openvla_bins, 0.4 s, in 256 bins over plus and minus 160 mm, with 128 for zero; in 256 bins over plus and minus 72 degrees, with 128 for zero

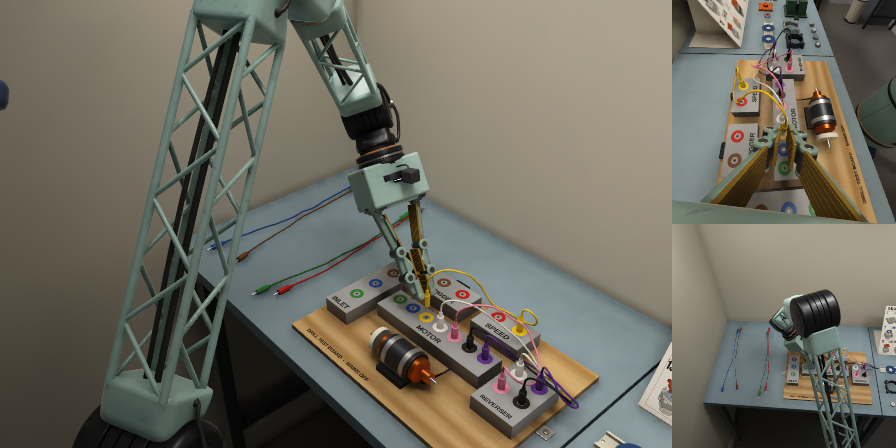R 158 115 1260, 31 95 4, -88 30 -38, 11. Camera 897, -4 -84 -55

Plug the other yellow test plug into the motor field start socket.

129 140 136 128 128 128 0
